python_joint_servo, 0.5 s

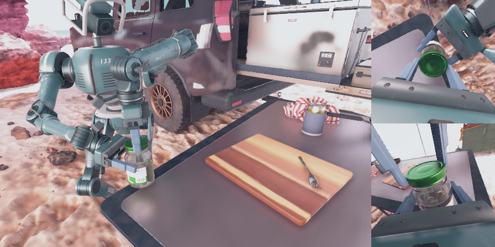R joints 63 -11 -72 53 -75 19 -50, 543 295 96, 26 94 -21, 96 -27 -1, 80. L joints 121 40 -125 77 116 -82 134, 540 292 157, 0 0 -100, -96 -27 0, 68. Torso joints 236. Camera 1089 481 464, -91 -8 -41, -7 100 -4
right.servo_j([1.101, -0.192, -1.265, 0.922, -1.312, 0.340, -0.874])
right.gripper.move(0.080)
left.servo_j([2.115, 0.703, -2.187, 1.352, 2.025, -1.437, 2.335])
left.gripper.move(0.068)
torso.move(0.236)

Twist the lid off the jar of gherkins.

right.servo_j([1.107, -0.194, -1.268, 0.922, -1.313, 0.338, -0.865])
right.gripper.move(0.070)
left.servo_j([2.150, 0.696, -2.205, 1.354, 2.045, -1.446, 2.768])
left.gripper.move(0.058)
